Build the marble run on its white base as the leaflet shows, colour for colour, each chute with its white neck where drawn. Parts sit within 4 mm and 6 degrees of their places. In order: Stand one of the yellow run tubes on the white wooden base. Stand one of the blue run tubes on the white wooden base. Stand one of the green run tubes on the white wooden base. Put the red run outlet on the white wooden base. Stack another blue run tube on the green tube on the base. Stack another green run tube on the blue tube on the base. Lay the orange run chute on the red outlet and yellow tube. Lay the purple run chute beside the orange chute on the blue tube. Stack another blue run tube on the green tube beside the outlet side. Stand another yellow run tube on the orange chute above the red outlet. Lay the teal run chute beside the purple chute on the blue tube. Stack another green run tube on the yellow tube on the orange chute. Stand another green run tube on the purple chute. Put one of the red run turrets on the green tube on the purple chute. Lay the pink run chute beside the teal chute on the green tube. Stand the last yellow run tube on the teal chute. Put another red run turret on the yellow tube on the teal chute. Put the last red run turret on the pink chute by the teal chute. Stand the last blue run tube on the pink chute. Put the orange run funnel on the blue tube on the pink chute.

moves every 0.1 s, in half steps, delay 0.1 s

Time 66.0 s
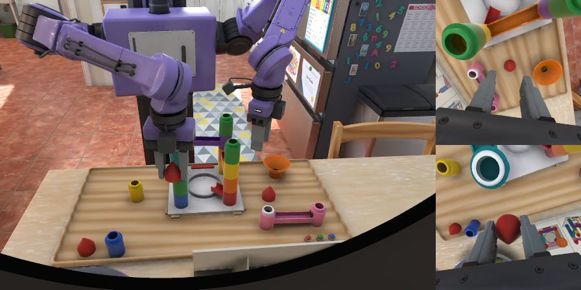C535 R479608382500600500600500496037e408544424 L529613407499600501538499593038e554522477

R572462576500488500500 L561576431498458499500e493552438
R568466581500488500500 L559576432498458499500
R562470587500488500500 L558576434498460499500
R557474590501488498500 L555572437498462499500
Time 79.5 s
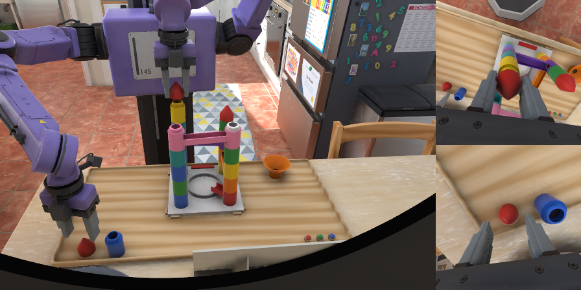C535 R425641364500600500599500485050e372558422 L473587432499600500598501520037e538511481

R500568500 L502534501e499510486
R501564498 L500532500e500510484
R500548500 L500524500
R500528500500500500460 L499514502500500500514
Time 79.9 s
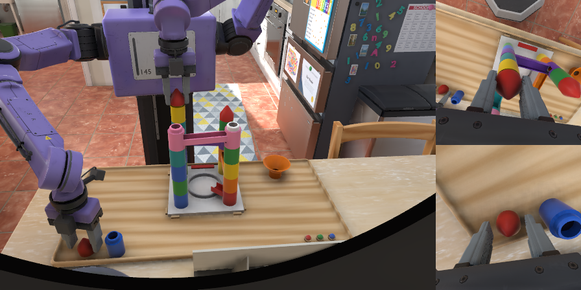C535 R425652364500600500599500485050e374564421 L473593431500600501598500520037e538512478

R500510500498500499460
R500502500500500500461 L502502501
R500498500 L500502500500500500500
R500492500 L500494500
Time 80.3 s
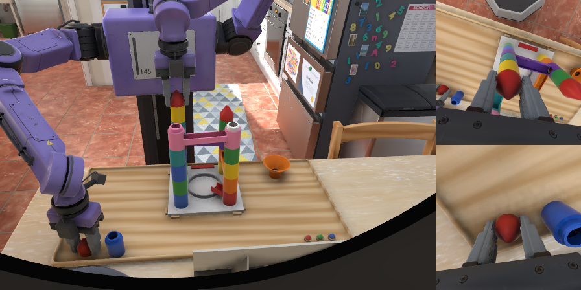C535 R425653364500600500599500485037e374564421 L473593432500600500598500520051e538512478

R502464501 L500466500
R506430505 L503432500
R516394512 L515406492e510488528
R528378522500498500500 L533404481
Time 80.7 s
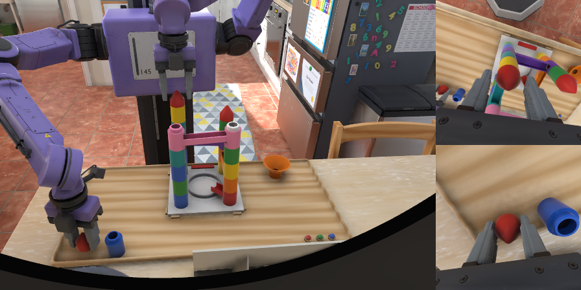C535 R426644364500600500599500485037e372559422 L474584431500600500598500520051e539510481

R545372531500496500500 L564438463
R555376537 L592486453
R564382545502496501500 L609532455e562532499
R571388549502496501500 L612558463e571540498
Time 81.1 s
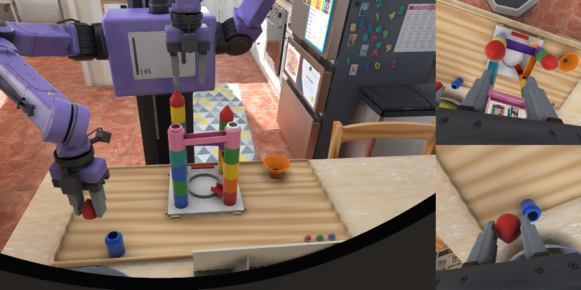C535 R434622370500600499599500487037e373549424 L487578424500600500598500520051e546513483

R577392554 L609574476e571546501
R580396557500496500500 L604584485e568546507
R582400561501496498500 L600588492e567548511
R585406561500494500500 L599590499498500499540e566550515
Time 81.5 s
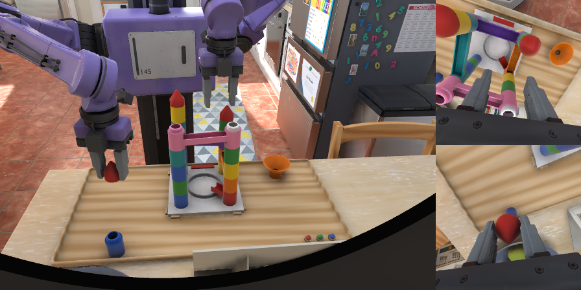C535 R448604379500600499599500489037e379540427 L505591421500600501598500520051e558521484

R589412565 L597592508498500499540e565552520
R594418566502496501500 L594594514498500499540e563554526
R597426569 L591596521500500500510e560556529
R595438567501496498500 L588596527e558560534
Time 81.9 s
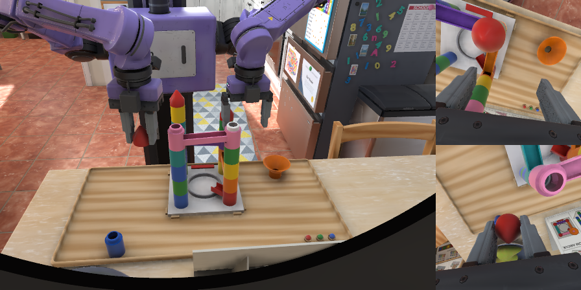C535 R463590390499600500600501492037e389532429 L521608422500600500598500520093e569530487

R583468560 L586596533e556562539
R565494547501496498500 L582596537e552564543
R539510529 L578596542e549564548
R518508513500498500500 L571594543e543566548
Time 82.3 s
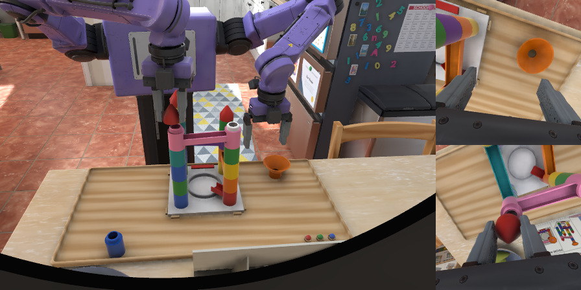C535 R476586399500600500600500494037e398531430 L536624428500600500598500520093e578541494

L558584540
L542568534
L526544522
R498500499
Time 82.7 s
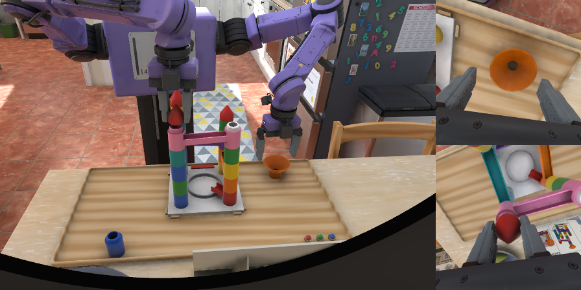C535 R476587399500600500600500494037e398531430 L544637434500600500598500520093e583550501

hold
hold
hold
hold
hold
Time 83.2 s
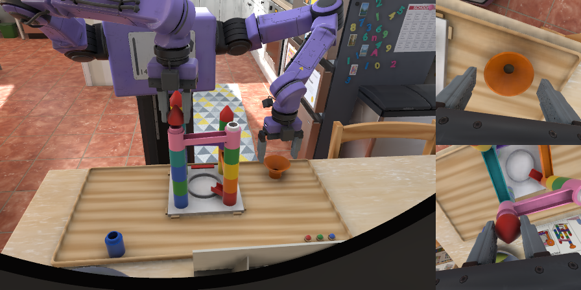C535 R476587399500600500600500494037e398531430 L545638434500600500598500520093e583550501

R498512499
R497524500
R497534500
R499532502
R500524500
